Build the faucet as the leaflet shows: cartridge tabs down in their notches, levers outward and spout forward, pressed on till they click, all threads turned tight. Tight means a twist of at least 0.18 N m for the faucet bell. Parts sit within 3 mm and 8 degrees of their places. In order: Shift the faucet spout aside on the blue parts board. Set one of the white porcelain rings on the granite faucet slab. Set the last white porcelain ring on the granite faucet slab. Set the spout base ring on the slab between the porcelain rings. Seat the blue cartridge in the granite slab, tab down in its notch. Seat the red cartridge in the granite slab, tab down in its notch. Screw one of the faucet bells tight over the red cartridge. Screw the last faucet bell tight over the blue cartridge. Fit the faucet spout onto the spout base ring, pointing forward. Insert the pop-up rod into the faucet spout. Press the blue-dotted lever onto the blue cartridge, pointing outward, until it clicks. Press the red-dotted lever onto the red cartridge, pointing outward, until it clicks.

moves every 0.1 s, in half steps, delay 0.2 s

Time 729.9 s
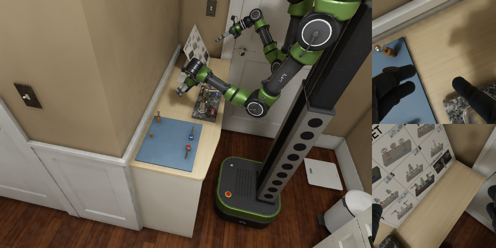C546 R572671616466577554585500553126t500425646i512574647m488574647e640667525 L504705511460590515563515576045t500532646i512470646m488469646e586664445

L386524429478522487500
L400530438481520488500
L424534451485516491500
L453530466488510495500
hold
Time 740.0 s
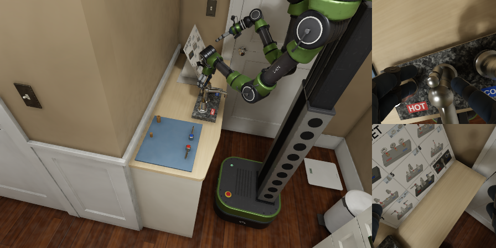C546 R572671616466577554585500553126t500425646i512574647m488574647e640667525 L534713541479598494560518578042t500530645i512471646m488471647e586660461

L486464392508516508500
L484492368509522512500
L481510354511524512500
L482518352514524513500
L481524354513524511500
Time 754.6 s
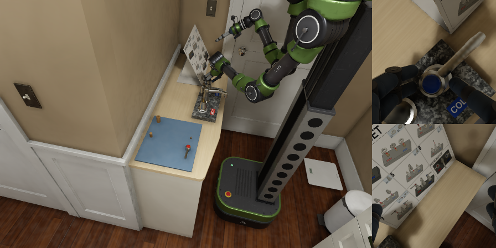C546 R572671616466577554585500553126t500425646i512574647m488574647e640667525 L547720562469590529587515546039t500528645i512472647m488472647e591661462

hold
Rt500508500i500492500m500492500 L505474495
R499498494t500512500i500488500m500488500 L507448488
R486502477t500511500i500489500m500489500 L504414474500498500500
R468506452500496500500t500510499i500490499m500490499 L497394455502492501500
R447512425501486498500t500511500i500489500m500489500 L480392429505486503500
R430514406501476498500t500511500i500489500m500489500 L466406401505480503500
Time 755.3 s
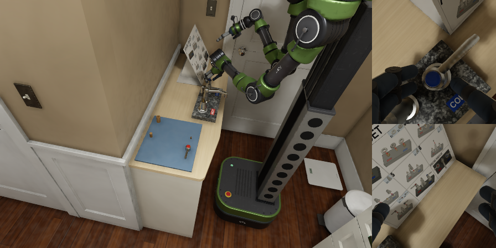C546 R572671616466577554585500553109t500436646i512562647m488562647e640667525 L548714561469590529587515546040t500529645i512472647m488472646e592661461

R419518394503468495500t500512500i500488500m500488500 L453426382507476504500
R414520391503464495500t500511500i500489500m500489500 L446440373507474504500
R411524390503464495500t500511500i500489500m500489500 L445452367507472504500
R413524389501462498500t500511500i500488500m500488500 L442460366507472504500
R415526389501462498500t500512500i500488500m500488500 L444468363505472505500
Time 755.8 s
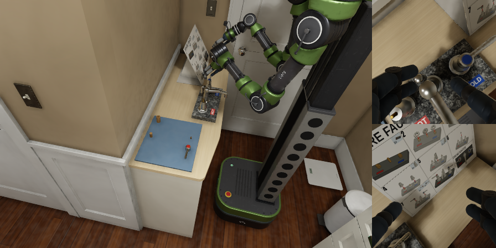C546 R558674599460577550576497565076t500453646i512546647m488546647e647666524 L541697543463588529580515558040t500529645i512472647m488472646e596665449

R417524387501462498500t500504500i500498500m500498500 L442472364507472504500
R419526386503462495500t500511498i500492499m500492499 L442476364505472505500
R420526384503462495500t500504500i500496500m500496500 L442478364508472506500
R424528383503462495500t500511498i500491499m500491499 L442480364506472507500
R426528382501462496500t500524492i500480495m500480495 L440482362508472506500
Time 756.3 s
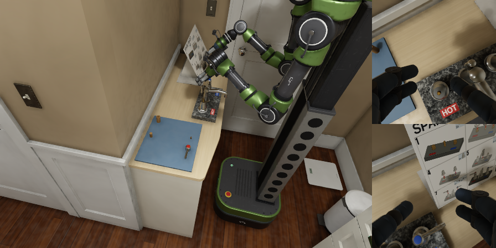C546 R541679577451577540558494581051t500466646i512534647m488534647e649666530 L529690517456586526568513572040t500529645i512472647m488472646e603667436

R430528381501462498500t500499500i500499500m500499500 L440486362507472504500
R431528379501462498500i500505501m500505501 L440488362507472504500
R435530378503462495500 L440490362505472505500
R439530375503462495500 L442490362505472505500
R444532374503462495500t500498501 L442492362505472505500
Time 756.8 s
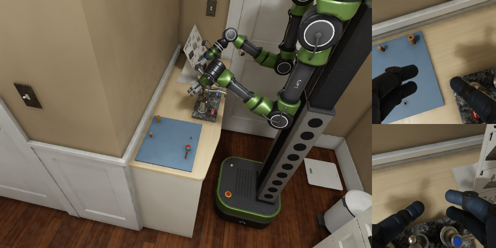C546 R525685553445578529535490593032t500476644i512524646m488524646e643667537 L517687490449583522553510584040t500529645i512472647m488472646e610668430

R448534373501462496500 L440494362508472506500
R454536371501462496500 L440496362508472506500
R458536370501462496500 L440498364507472504500
R465538366501462496500 L440498364505472505500
R472538367501462496500 L440498364505472505500
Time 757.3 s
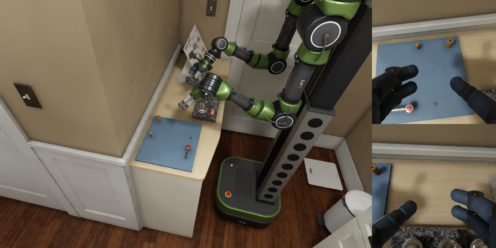C546 R514692528442580516510487599042t500470646i512529646m488529646e631668538 L504685462443581516536507593040t500529645i512472647m488472646e611668431

R479540365503462495500 L440500362505472505500
R486540366503462495500 L440502362507472504500
R494542366503462495500 L440506364507472504500
R500544366501462496500 L443508370505474505500
R506546367501462496500 L452512388505478505500
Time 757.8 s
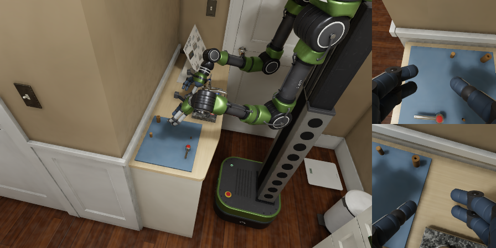C546 R508699504442581504487486598042t500470646i512529646m488529646e620667535 L493685438439578509520504598040t500529645i512472647m488472646e603668430

R513546367501462496500 L464514412503482503500
R520548370503462495500 L478510446
R526550372503462495500
R531552375503462495500
R536556376501462496500
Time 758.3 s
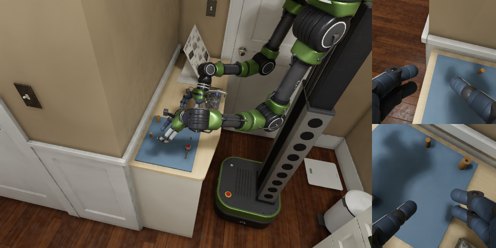C546 R508709475446584490460484590042t500470646i512529646m488529646e611664529 L482688414436577503504499600040t500529645i512472647m488472646e595667426

R537560382501464496500 L502498501
R537564392501466494500
R531562416501472496500
R521554443501480498500
R513536470
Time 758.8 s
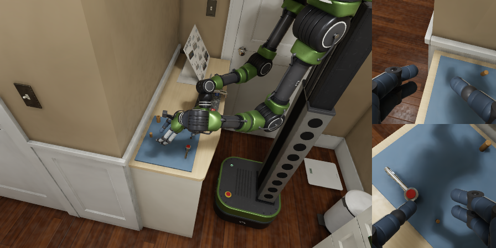C546 R514721450452586479438484577042t500470646i512529646m488529646e604661520 L481688413436577502503500600040t500529645i512472647m488472646e595666425

hold
R505506497
hold
hold
hold
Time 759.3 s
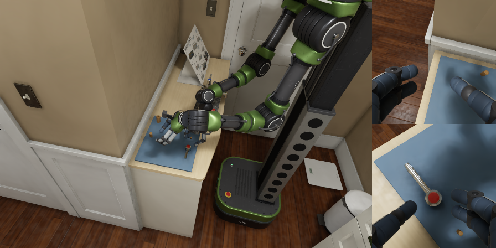C546 R517728442455586476432484571042t500470646i512529646m488529646e600658516 L481688413436577502503500600040t500529645i512472647m488472646e595666425

hold
hold
R503496503 L503498503
hold
hold
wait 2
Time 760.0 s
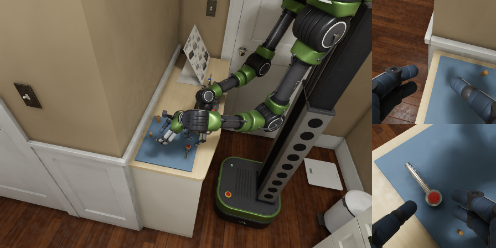C546 R517728442455586476432485571042t500470646i512529646m488529646e600658516 L481688413436577502503500600040t500529645i512472647m488472646e595666425

R498520500
R493540498
R488558495
R486562493498500499500
R488556495
R491544496
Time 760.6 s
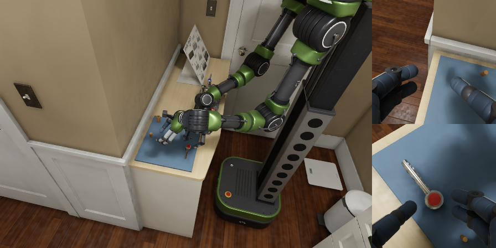C546 R516735442456586476432485571042t500470646i512529646m488529646e598657514 L481688413436577502503500600040t500529645i512472647m488472646e595666425

R496526499
R500512500
hold
hold
hold
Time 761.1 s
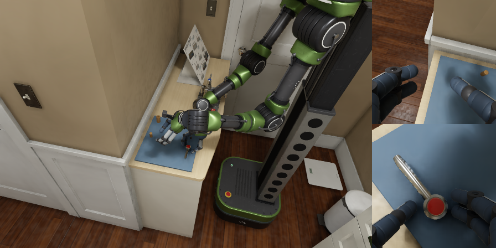C546 R514742441456586475432486571042t500470646i512529646m488529646e591653510 L481688413436577502503500600040t500529645i512472647m488472646e595666425

L502498501
hold
Rt500509500i500492500m500492500
Rt500512500i500489500m500489500
Rt500512500i500488500m500488500
Rt500511500i500488500m500488500
R502498501t500507498i500496499m500496499
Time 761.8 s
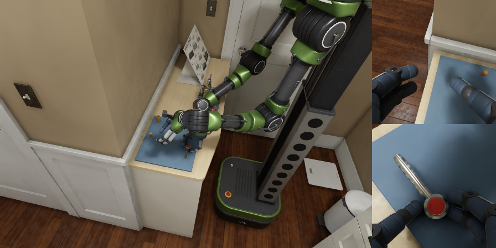C546 R514742441456586475431486571026t500479646i512522646m488521646e591653510 L481688413436577502503500600040t500529645i512472647m488472646e595666425

Rt500521489i500485493m500486493
Rt500534479i500474487m500475487
Rt500536477i500471485m500471486
Ri500470485m500470486
Rt500533480
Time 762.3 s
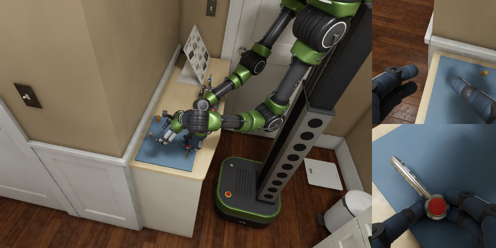C546 R514742441456586475431486571019t500483644i512519646m488519646e591652510 L481688413436577502503500600040t500529645i512472647m488472646e595667425

hold
hold
R502476501
R503450505
R507418521500502502500
R514398542
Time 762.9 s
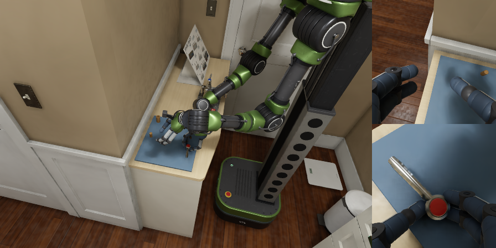C546 R514741441456586475431486571018t500484644i512519646m488519646e591653510 L481688413436577502503500600040t500529645i512472647m488472646e595667425

R523392570
R532398595500502500500
R537414617
R540430628
R542444636500502500500
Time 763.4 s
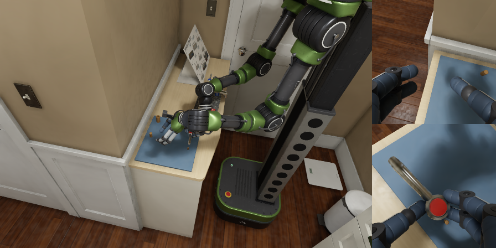C546 R517722452456586476432485572018t500484644i512519646m488519646e603661520 L481688413436577502503500600040t500529645i512472647m488472646e595667425

R542452638
R543460642
R545468643500502500500
R545474643
R545480643
